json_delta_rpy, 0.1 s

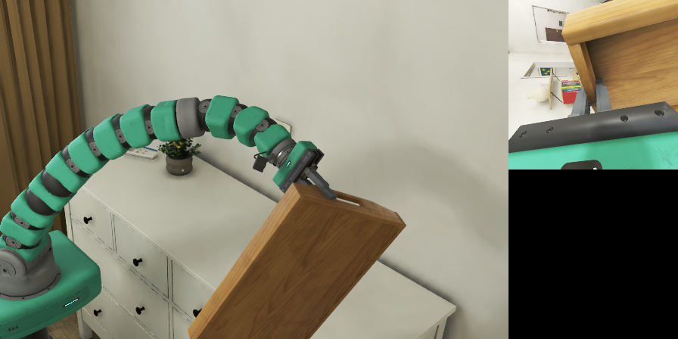R 732 387 533, 94 -3 -34, -33 -33 -88, 11. Camera 1392 -469 1152, -63 62 -47, 68 73 5

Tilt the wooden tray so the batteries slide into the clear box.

{"arm": {"position": {"x": 1.5, "y": -1.2, "z": -1.2}, "grip": 0.00}}
